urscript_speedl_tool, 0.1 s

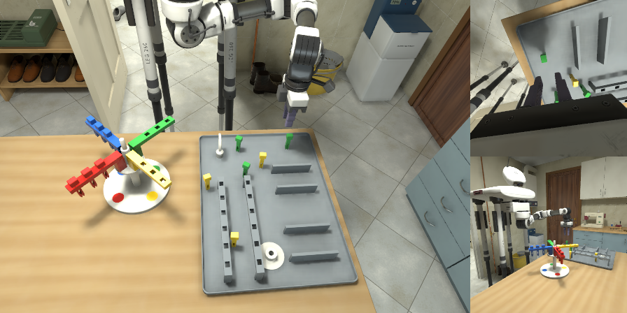R 189 613 646, 0 100 -1, 8 -1 -100, 26. Base. Camera 761, 4 78 63, 100 -5 0

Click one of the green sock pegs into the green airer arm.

speedl(in_tool([0.072, -0.012, 0.130, 0.00, 0.07, -0.07]), a=5)
rq_move(195)
set_base([0.000, 0.000, 0.00])
